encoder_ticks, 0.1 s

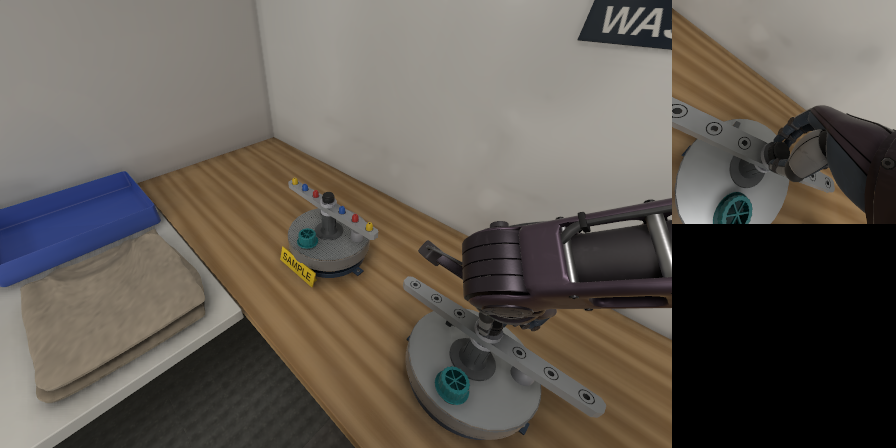R joints 129 12 -125 122 81 -73 132, 441 -18 168, 0 0 -100, 90 -44 0, 19, tips 12 22 104, 21 53 105, 6 54 105, -8 35 48, -18 34 44. Torso joints 606. Base. Camera 124 43 539, 66 40 -63, 52 -85 0
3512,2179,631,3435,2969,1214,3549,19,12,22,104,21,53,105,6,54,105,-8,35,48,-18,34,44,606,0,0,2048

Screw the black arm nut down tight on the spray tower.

3531,2125,605,3395,3048,1206,3622,4,18,59,85,17,35,97,4,35,95,-8,35,48,-18,35,43,607,0,0,2048
